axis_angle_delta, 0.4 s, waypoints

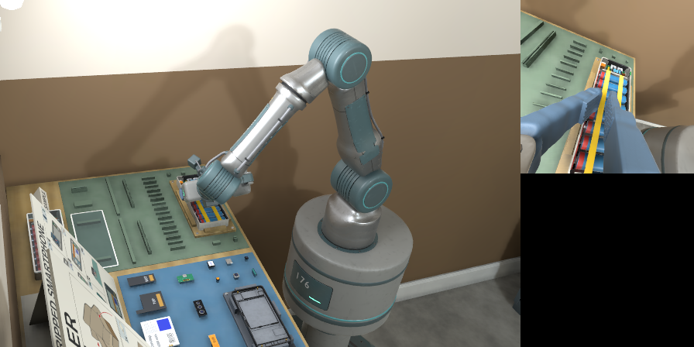R 369 -263 57, -36 -66 -66, -91 39 11, 11. Base. Camera 1198 658 958, -63 -55 -55, -71 69 13

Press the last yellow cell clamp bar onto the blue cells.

position: 0.6 -0.6 0.2; rotation: 0.62 -0.78 0.09 13.0
base: 0.0 0.0 0.1
